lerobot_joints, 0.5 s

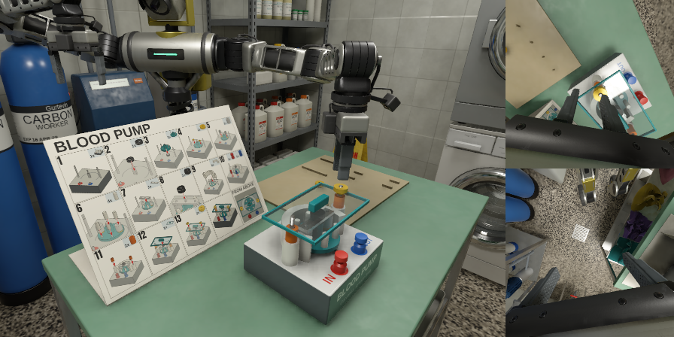R joints 122 52 -90 128 -59 97 -102, 296 -172 314, 0 0 -100, 0 100 0, 110. L joints 84 58 -72 55 80 -98 -89, 510 502 187, 0 0 -100, 100 8 0, 37. Torso joints 478. Base. Camera 1110 396 440, -91 -11 -40, -12 99 1
{"right_j1.pos": 121.6, "right_j2.pos": 52.3, "right_j3.pos": -89.9, "right_j4.pos": 128.1, "right_j5.pos": -59.3, "right_j6.pos": 97.4, "right_j7.pos": -102.1, "right_grip.pos": 100, "left_j1.pos": 83.8, "left_j2.pos": 57.6, "left_j3.pos": -72.3, "left_j4.pos": 55.0, "left_j5.pos": 80.1, "left_j6.pos": -97.9, "left_j7.pos": -89.3, "left_grip.pos": 33, "t1.pos": 477.6, "forward.pos": 0.0, "left.pos": 0.0, "turn_left.pos": 0.0}

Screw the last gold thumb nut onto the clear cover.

{"right_j1.pos": 121.6, "right_j2.pos": 52.3, "right_j3.pos": -89.9, "right_j4.pos": 128.2, "right_j5.pos": -59.3, "right_j6.pos": 97.4, "right_j7.pos": -102.1, "right_grip.pos": 100, "left_j1.pos": 73.3, "left_j2.pos": 81.3, "left_j3.pos": -74.0, "left_j4.pos": 88.4, "left_j5.pos": 87.5, "left_j6.pos": -89.3, "left_j7.pos": -60.3, "left_grip.pos": 33, "t1.pos": 478.0, "forward.pos": 0.0, "left.pos": 0.0, "turn_left.pos": 0.0}
